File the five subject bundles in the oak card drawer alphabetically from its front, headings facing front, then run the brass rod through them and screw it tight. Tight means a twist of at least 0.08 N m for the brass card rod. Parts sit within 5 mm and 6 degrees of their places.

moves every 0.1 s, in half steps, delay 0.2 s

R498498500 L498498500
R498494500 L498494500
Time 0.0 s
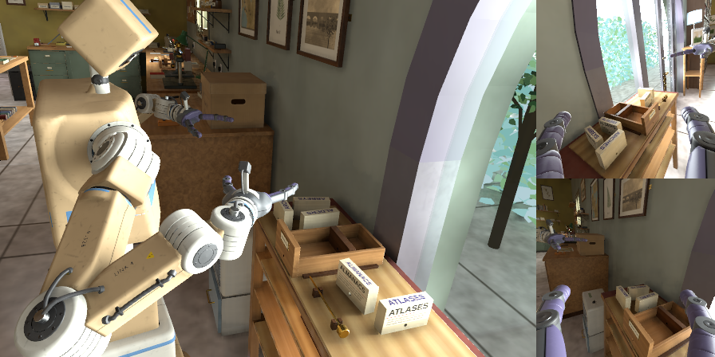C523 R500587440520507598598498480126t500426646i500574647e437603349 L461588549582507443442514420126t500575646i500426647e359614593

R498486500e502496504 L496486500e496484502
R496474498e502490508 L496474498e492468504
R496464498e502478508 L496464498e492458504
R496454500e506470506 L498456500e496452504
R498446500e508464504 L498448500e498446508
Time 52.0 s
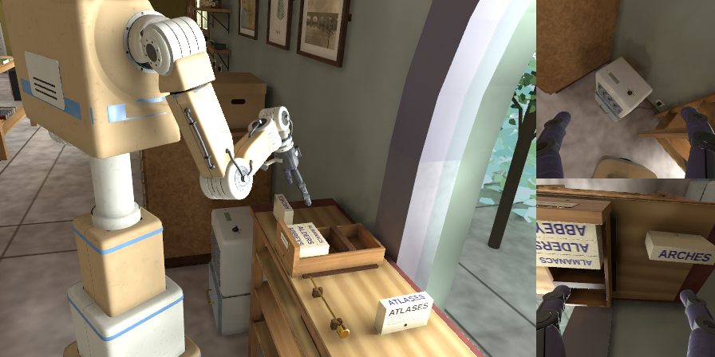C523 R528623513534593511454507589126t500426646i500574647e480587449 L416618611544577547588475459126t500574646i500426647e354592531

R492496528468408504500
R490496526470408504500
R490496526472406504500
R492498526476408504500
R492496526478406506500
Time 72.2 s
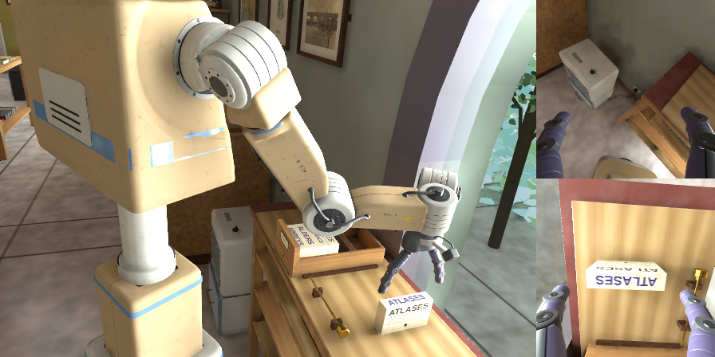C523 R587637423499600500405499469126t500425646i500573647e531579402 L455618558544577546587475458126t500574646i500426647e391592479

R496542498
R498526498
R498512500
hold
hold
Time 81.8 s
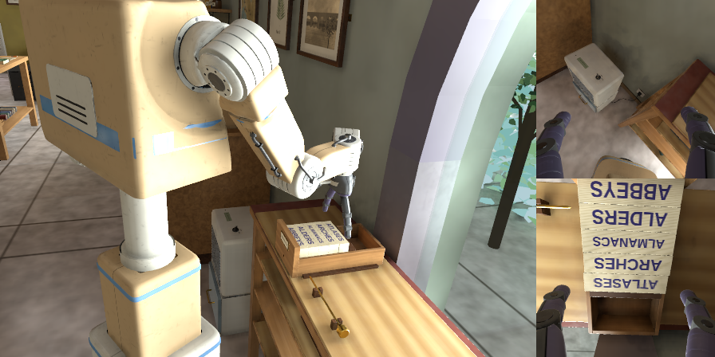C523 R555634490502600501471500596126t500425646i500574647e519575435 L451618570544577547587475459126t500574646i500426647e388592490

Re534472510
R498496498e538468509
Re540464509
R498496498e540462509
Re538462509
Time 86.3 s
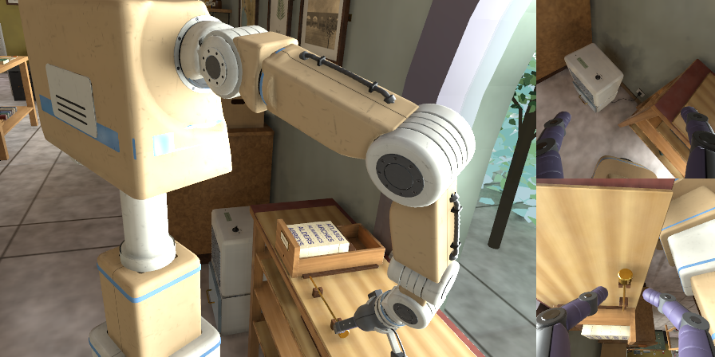C523 R552650403483581557404500472041t500471646i500528647e544541355 L451618570544577547587475459126t500574646i500426647e388592490

R490528522
R492516514
R496506506
hold
hold
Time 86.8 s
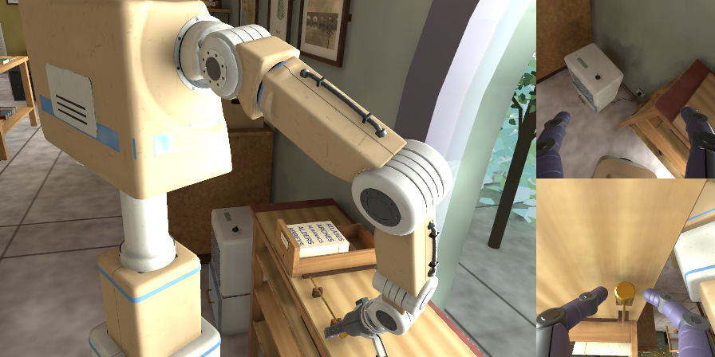C523 R550659410483581556404500472041t500471646i500528647e543548358 L451618570544577547587475459126t500574646i500426647e388592490

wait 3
R498496502
hold
hold
R496498500t500501500i500498500
Rt500511500i500488500
hold
Rt500512500i500488500
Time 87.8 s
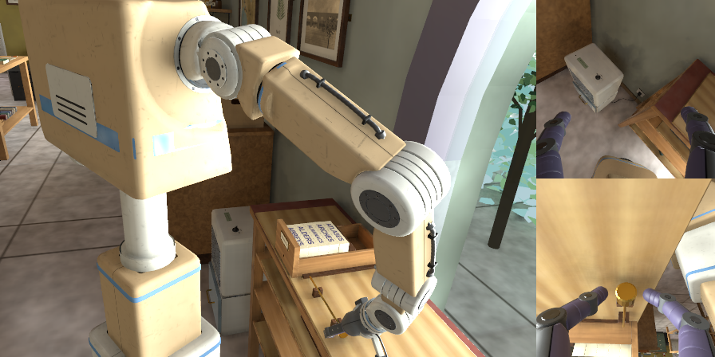C523 R550659410483581556404500472040t500471646i500528647e543549358 L451618570544577547587475459126t500574646i500426647e388592490

Rt500503499i500494498
Rt500510496i500483493
Rt500517492i500473486
R498488500t500519491i500472486
R498472500t500520491i500471486
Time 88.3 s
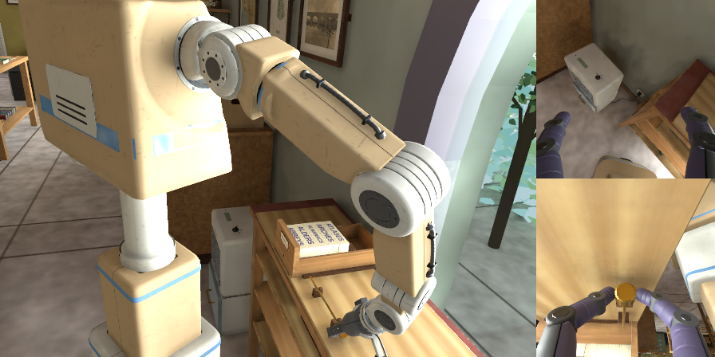C523 R550659410483581556404500472020t500481646i500517646e543549358 L451618570544577547587475459126t500574646i500426647e388592490

R496448500500502500500t500521490i500470485
R492420502500504500500
R476404508502514500500
R456406515502528500500
R430424527504546500500
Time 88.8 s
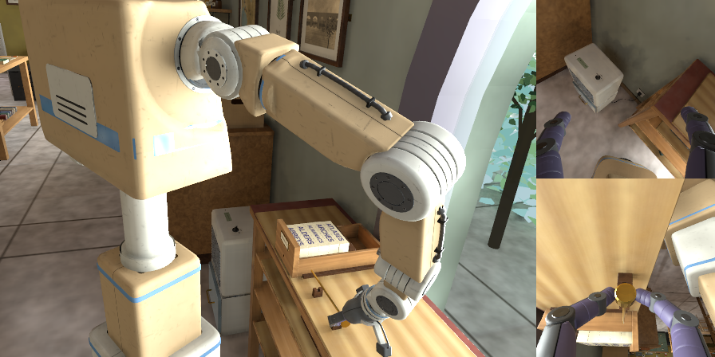C523 R550647411486581556403500475018t500482645i500517646e544534353 L451618570544577547587475459126t500574646i500426647e388592490

R405448537506562500500
R393470542506572500500
R391480546506578500500e454630497
R395488540506576500500e408680501
R401492535504568500500e344694502
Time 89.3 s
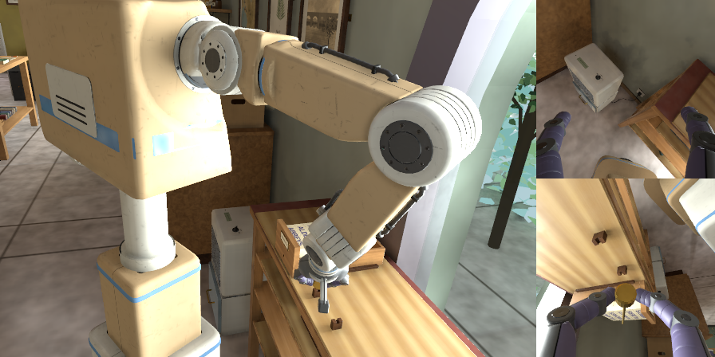C523 R529632420516580559403501525018t500482645i500517646e540539349 L451618570544577547588475459126t500574646i500426647e388592490

R420498521500554498500e318652499
R448500509498536498500e348586504
R472498506498520496500e404544505
Re454520503
R498500502500502498500
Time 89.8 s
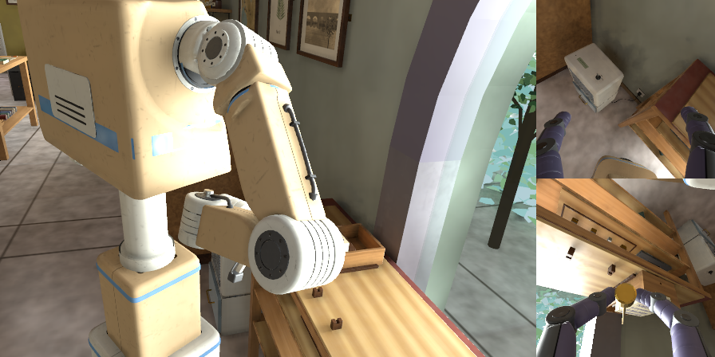C523 R510630426541579546426499567018t500482645i500517646e506571350 L450618570544577547587475459126t500574646i500426647e388592491

hold
hold
hold
B500501499
B502507493
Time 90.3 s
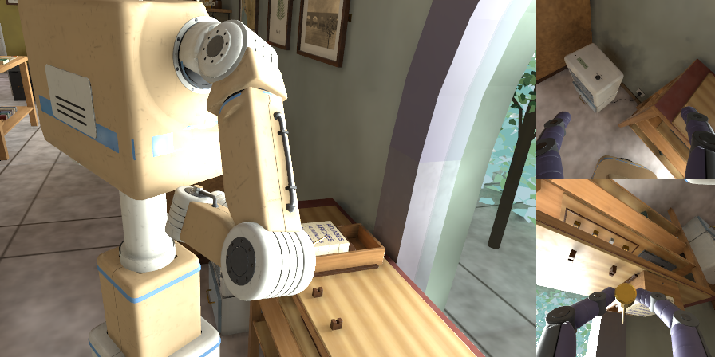C523 R510630427543579545427500569018t500482645i500517646e504571350 L451618570544577547587475459126t500574646i500426647e388592491

B504517483
R496496504 B506528471
B509539460
B512548451
B515555444
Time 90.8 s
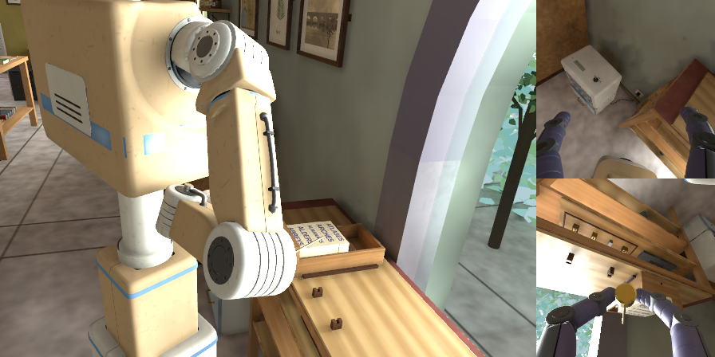C523 R504631429545578542432500573018t500482645i500517646e489572355 L454618576547577544585475453126t500574646i500426647e387592504

B516561437
B517564434
B517565433
B516562437
B516559440
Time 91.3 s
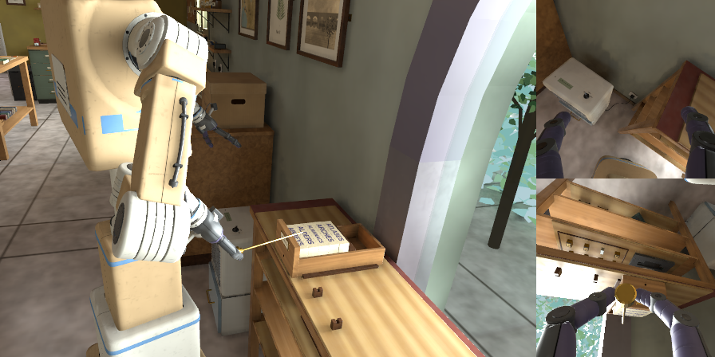C523 R483630443554578531450500586018t500482645i500517646e452571374 L467618597556577532572475435126t500574646i500426647e385592543

B514554445
B511544455
B508535465
B506524475
B503513486
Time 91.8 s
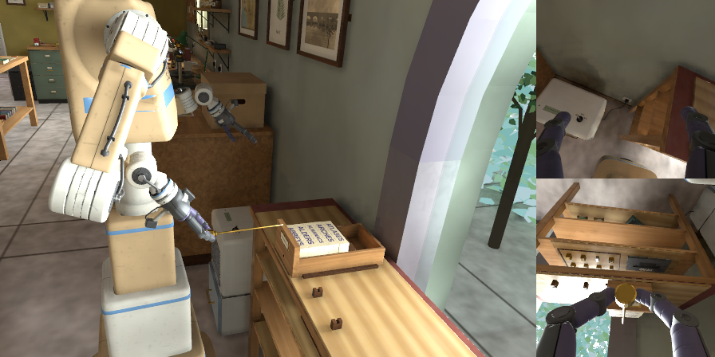C523 R468630460559579519468500595018t500482645i500517646e426571395 L483618614561577520558474423126t500574646i500426647e391592574

hold
hold
hold
hold
hold
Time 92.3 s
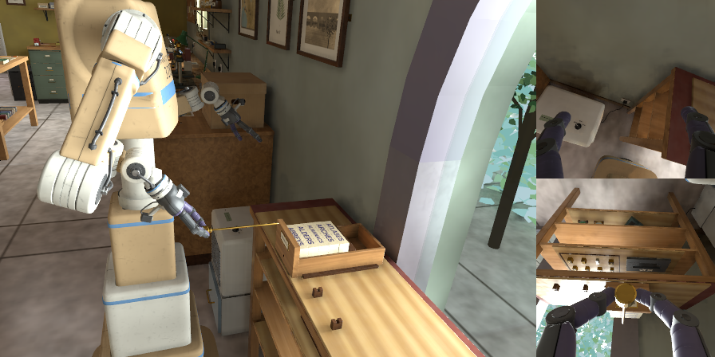C523 R466630461559578518471500596018t500482645i500517646e422571398 L486617615562577518555475420126t500574646i500426647e393592578

R498498502 L498500502
R498508500e484504498 L498508500e500510500
R498522500e470516498 L498522500e502526498
R498536500e468528500 L498536500e500538500
R498548500e472532500 L498548500e492542508
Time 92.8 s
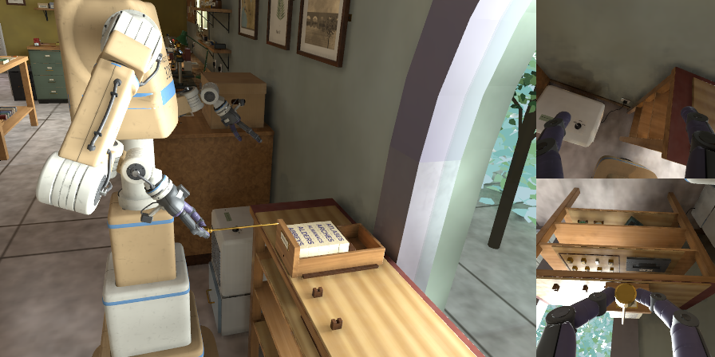C523 R466632461559579518471500596018t500482645i500517646e419573398 L486619615562577518555475420126t500574646i500426647e392594578

R498550500e476532500 L500550500e490542512
R498542502e480534500 L498544500e496542506
R498538500e482534500 L498540500e500542500
R498538500e482534502 L498540500e500542498
R498540500e480534502 L500540500e500542500
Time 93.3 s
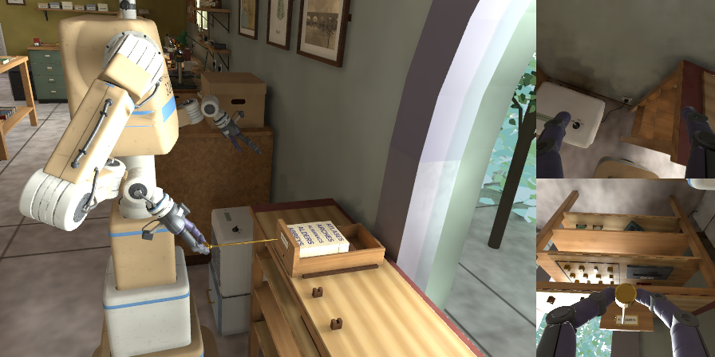C523 R466645462559579518471500596018t500482645i500517646e413582398 L486632615562577518555475420126t500574646i500426647e391606579

R498538500e476534504 L498540500e502542500
R500532500e472534506 L498532500e508544492
R500516500e470522506 L498516502e514532486
R498504500e478506504 Le510514490
L500498500
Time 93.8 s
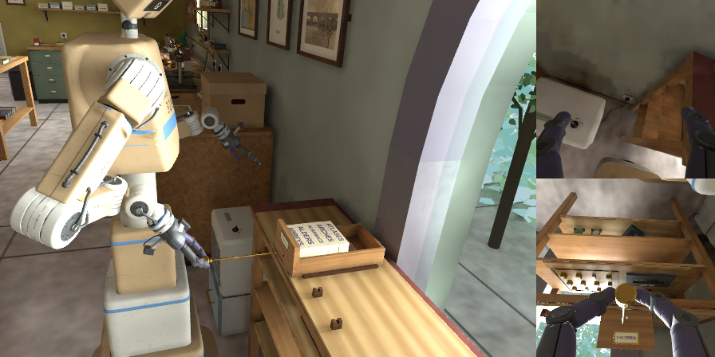C523 R466655461559579518471500596018t500482645i500517646e406591399 L486642615562577518555475420126t500574646i500426647e392617578

hold
hold
hold
R500506502
R502514502
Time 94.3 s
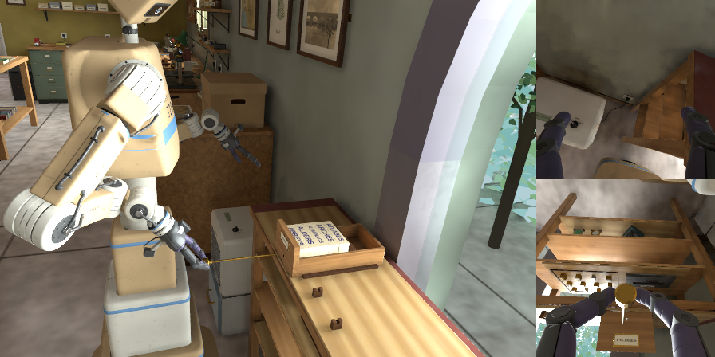C523 R466655461559578518471500596018t500482645i500517646e405590399 L486642615562577518555475420126t500574646i500426647e392617577

R502516502
R500514502
R498508502
hold
hold
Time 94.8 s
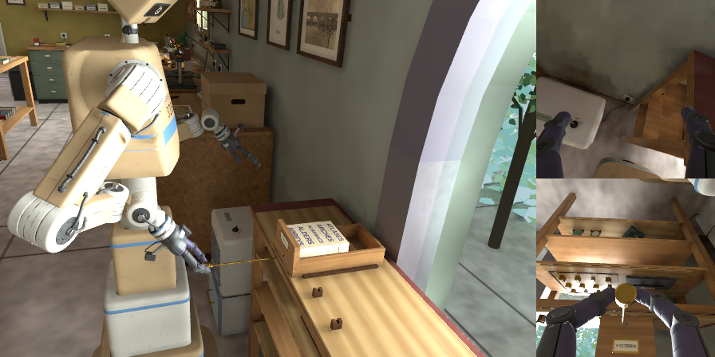C523 R466659462560578518471500596018t500482645i500517646e407592400 L486642615562577518555475420126t500574646i500426647e392617577

hold
R502498504
R504498508
R508498512502500500500
R510498514
R512498512
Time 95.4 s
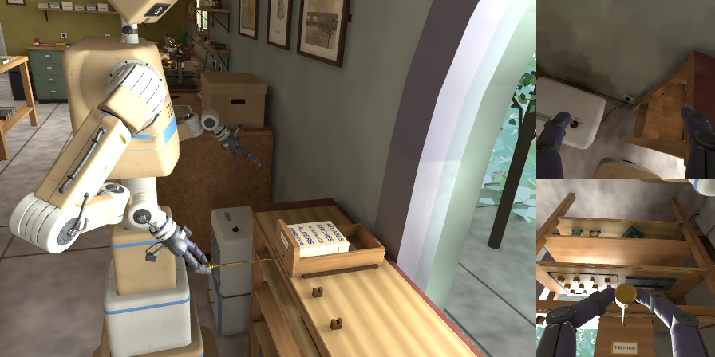C523 R467659463559578518471500596018t500482645i500517646e407593401 L486642615562577518555475420126t500574646i500426647e392617577

R514498510
R516498508
R518498508
R518498506
R518498506
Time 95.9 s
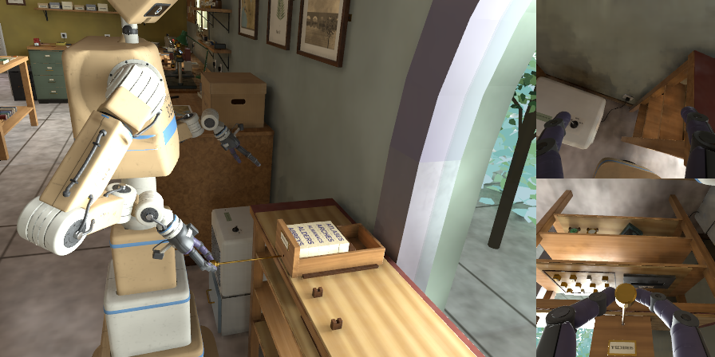C523 R471659466559578518471499596018t500482645i500517646e409596403 L486642615562577518555475420126t500574646i500426647e392617577

R514498504
R510498504
hold
hold
hold
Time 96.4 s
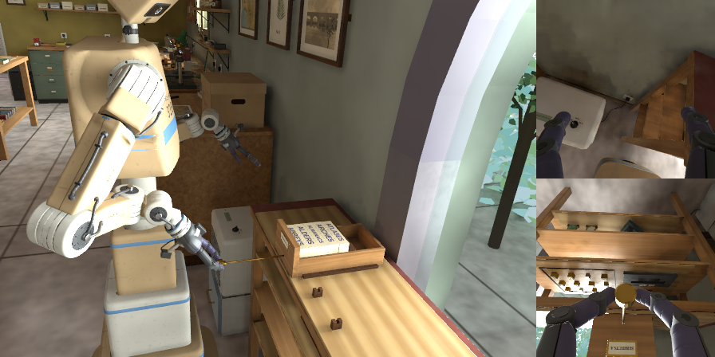C523 R475659467559578518471499596018t500482645i500517646e411598405 L486642615562577518555475420126t500574646i500426647e392617577

R506496502
R514496504
R528498508
R538498513
R544498515
R548496515
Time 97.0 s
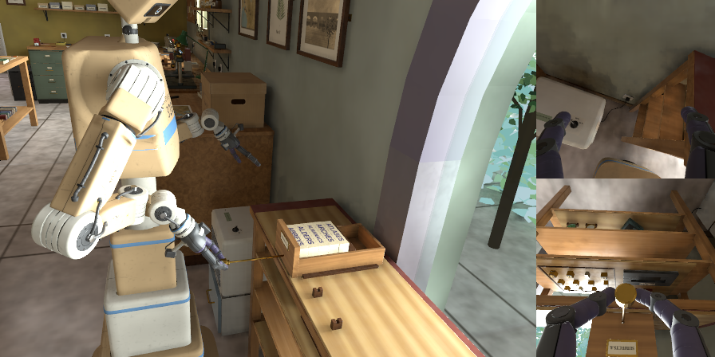C523 R479659468559578518471499596018t500482645i500517646e414600406 L486642615562577518555475420126t500574646i500426647e392617577

R548496515
R548496515
R548496515
R546496515
R546496515
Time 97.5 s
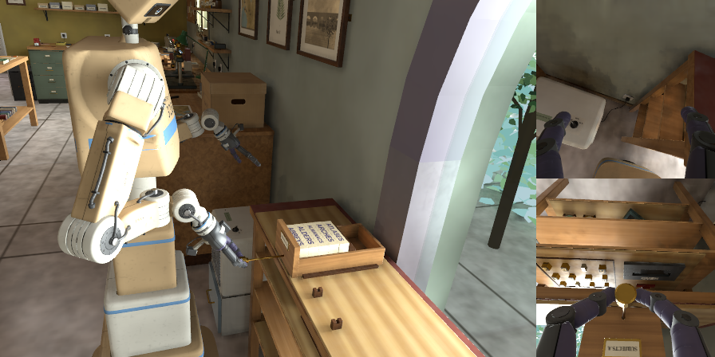C523 R493659472559578518471499596018t500482645i500517646e424605410 L486642615562577518555475420126t500574646i500426647e392617577

R546496515
R546496515
R546496515
R540496513
R534496512
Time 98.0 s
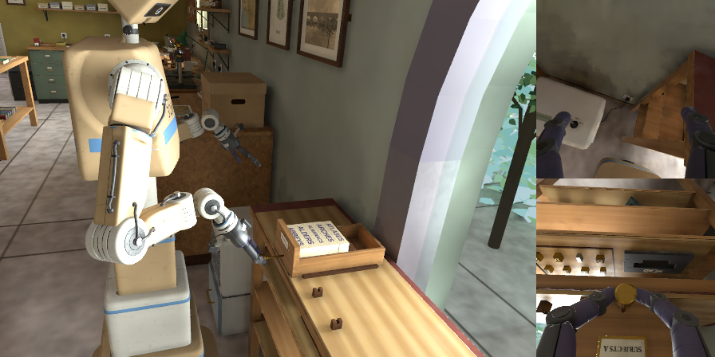C523 R506659476559578518472500596018t500482645i500517646e435608412 L486642615562577518555475420126t500574646i500426647e392617577

R524498510
R516496508
R508496504
R504496502
hold
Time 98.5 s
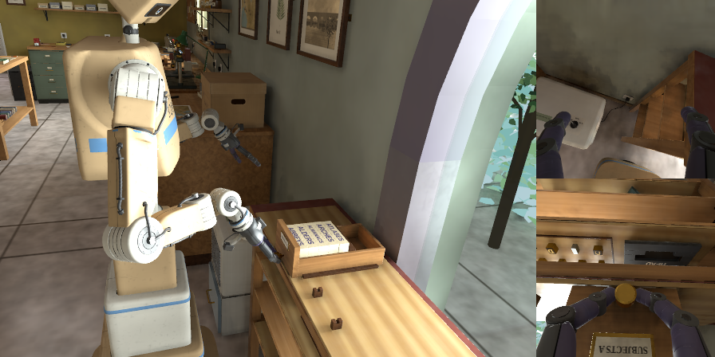C523 R514659479559578518471499596018t500482645i500517646e439609415 L486642615562577518555475420126t500574646i500426647e392617577

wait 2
Rt500511496i500484494
Rt500500501i500499500
Rt500498500i500502500
R502498502t500496500i500504500
Rt500493500i500508500
Rt500492500i500508500
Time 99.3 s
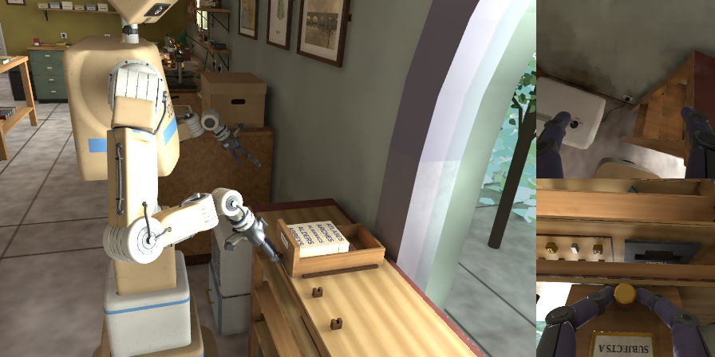C523 R514659479559578518471499596023t500480646i500519646e439609415 L486642615562577518555475420126t500574646i500426647e392617577

Rt500496500
Rt500499500i500502500
R494498500
R490498498500500498500
R488498498502500492500
